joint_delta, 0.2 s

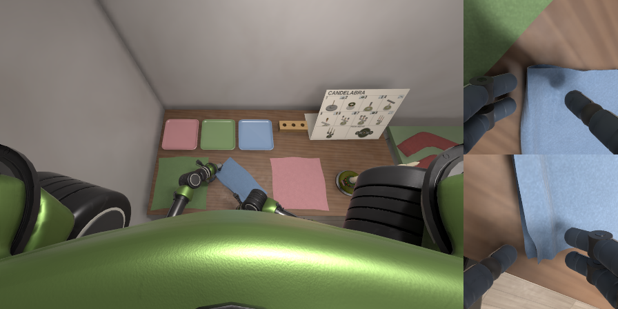R joints -60 -34 113 24 -70 104, 153 -83 31, 19 -20 -96, 61 -74 27, 41, tips 0 -29 146, 12 29 147, -12 28 147. L joints -16 -30 105 46 -34 121, 328 88 30, 17 -17 -97, 68 -69 24, 41, tips 0 30 145, 12 -28 147, -12 -29 146. Torso joints 718. Base. Head 0 69. Camera 86 0 937, 36 0 -93, 0 -100 0

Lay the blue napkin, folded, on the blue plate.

R558484550547450451503t500499500i500502500m500502500 L488492555404453603503t500501500i500498500m500498500 B500500500
